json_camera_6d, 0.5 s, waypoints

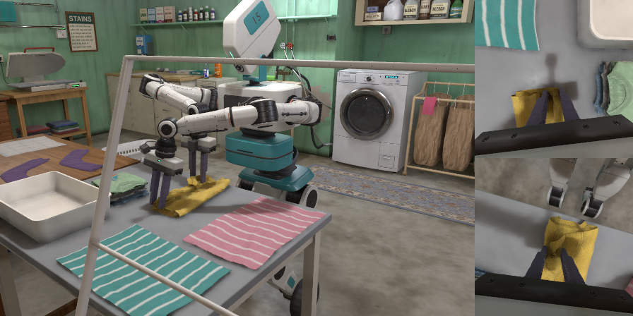R -150 76 1465, -5 94 33, 86 21 -47, 35. L -266 148 1287, -19 95 26, -84 -30 46, 28. Base. Camera 553, -1 -95 -30
{"right": {"position": [-0.150, 0.076, 1.465], "rotation": [0.508, -0.266, 0.819, 0.860, 0.207, -0.466], "gripper": 0.035}, "left": {"position": [-0.266, 0.148, 1.287], "rotation": [-0.508, 0.130, -0.851, -0.839, -0.297, 0.455], "gripper": 0.028}, "base": [0.000, 0.000, 0.000]}

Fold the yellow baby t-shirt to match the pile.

{"right": {"position": [-0.100, 0.076, 1.434], "rotation": [0.508, -0.267, 0.819, 0.861, 0.175, -0.477], "gripper": 0.035}, "left": {"position": [-0.228, 0.144, 1.261], "rotation": [-0.506, 0.128, -0.853, -0.857, -0.192, 0.479], "gripper": 0.028}, "base": [0.000, 0.000, 0.000]}
